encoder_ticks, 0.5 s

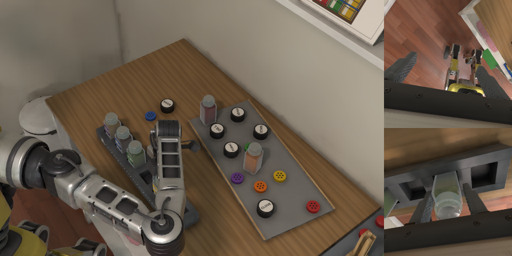R joints 85 110 -83 133 -81 94 -121, 217 -399 897, -11 8 -99, -59 -81 0, 54. L joints -13 139 42 99 141 -99 37, 348 249 1169, 0 0 -100, 0 -100 0, 110. Torso joints 339. Base. Camera -479 -719 1973, 64 21 -74, 31 -95 0
3014,3302,1098,3557,1129,3119,667,54,1902,3624,2530,3169,3647,919,2473,110,339,0,0,2048

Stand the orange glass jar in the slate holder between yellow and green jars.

3087,3267,1194,3498,1208,3259,720,54,1902,3624,2530,3170,3647,920,2473,110,340,0,0,2048
